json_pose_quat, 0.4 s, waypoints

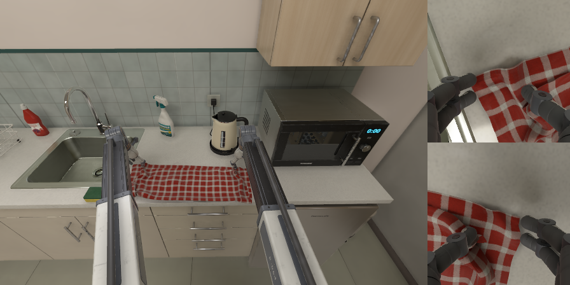R 746 -21 44, 15 0 -99, 37 -93 6, 51, tips 0 -35 146, 12 34 147, -12 33 147. L 679 533 40, 26 -1 -97, -20 -98 -4, 52, tips 0 35 145, 12 -34 147, -12 -34 146. Camera 46 15 763, 76 13 -63, 16 -99 0
{"right": {"position": [0.746, -0.021, 0.044], "rotation": [0.014, 0.979, 0.192, 0.072], "gripper": 0.051, "thumb": [0.000, -0.035, 0.146], "index": [0.012, 0.034, 0.147], "middle": [-0.012, 0.033, 0.147]}, "left": {"position": [0.679, 0.533, 0.040], "rotation": [0.008, -0.986, 0.105, -0.132], "gripper": 0.052, "thumb": [0.000, 0.035, 0.145], "index": [0.012, -0.034, 0.147], "middle": [-0.012, -0.034, 0.146]}}

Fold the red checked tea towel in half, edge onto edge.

{"right": {"position": [0.749, -0.022, 0.043], "rotation": [0.015, 0.989, 0.133, 0.070], "gripper": 0.052, "middle": [-0.012, 0.034, 0.147]}, "left": {"position": [0.680, 0.530, 0.043], "rotation": [0.020, -0.995, -0.001, -0.100], "gripper": 0.053}}
